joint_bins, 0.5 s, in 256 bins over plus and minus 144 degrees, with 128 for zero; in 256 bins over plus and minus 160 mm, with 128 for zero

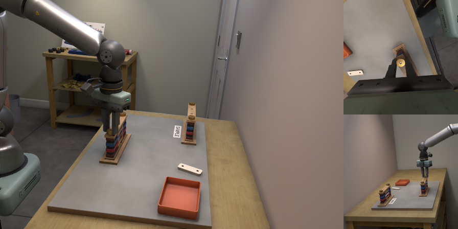R joints 52 2 -44 115 2 64 -71, 8 -385 126, 0 0 -100, 43 90 0, 23. Torso joints 404. Base. Camera -752 -579 501, 93 2 -38, 5 -99 8

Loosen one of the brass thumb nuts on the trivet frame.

129 128 129 128 128 128 75 48 128 128 128 128
